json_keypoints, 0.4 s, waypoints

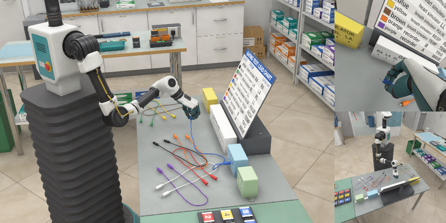R 442 -386 65, 7 6 -100, 61 -80 0, 6, tips 15 36 124, 23 57 125, 6 58 125, -10 43 56, -22 42 51. Base. Camera -853 -1592 969, 61 66 -44, 71 -70 -6
{"arm": {"points": [432.7, -393.3, 184.5, 433.6, -375.9, 65.0, 449.6, -397.0, 65.0], "thumb": [14.7, 35.9, 123.6], "index": [23.4, 56.9, 125.3], "middle": [6.4, 57.9, 124.8], "ring": [-9.9, 43.1, 55.7], "little": [-22.0, 41.7, 50.8]}, "base": [0.0, 0.0, 0.000]}

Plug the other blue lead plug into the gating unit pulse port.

{"arm": {"points": [420.2, -427.3, 189.3, 429.6, -415.5, 69.9, 432.0, -435.3, 69.8], "thumb": [17.0, 56.4, 115.3], "index": [21.5, 46.4, 121.2], "middle": [5.7, 47.9, 119.8], "ring": [-10.0, 43.6, 55.5], "little": [-21.3, 41.7, 51.4]}}
